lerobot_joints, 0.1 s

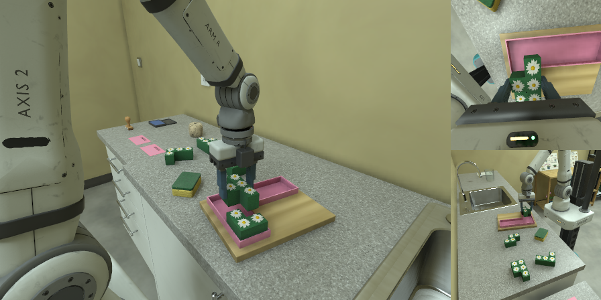R joints -1 5 130 0 45 113, 420 7 99, 0 0 -100, 93 -37 0, 60. Torso joints 504. Camera 55 -289 401, 68 61 -40, 67 -75 -1
{"j1.pos": -1.1, "j2.pos": 5.0, "j3.pos": 130.3, "j4.pos": 0.0, "j5.pos": 44.6, "j6.pos": 112.8, "grip.pos": 54, "t1.pos": 503.6}

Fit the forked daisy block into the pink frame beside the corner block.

{"j1.pos": -1.2, "j2.pos": 6.4, "j3.pos": 131.5, "j4.pos": -0.5, "j5.pos": 42.3, "j6.pos": 113.3, "grip.pos": 52, "t1.pos": 503.6}
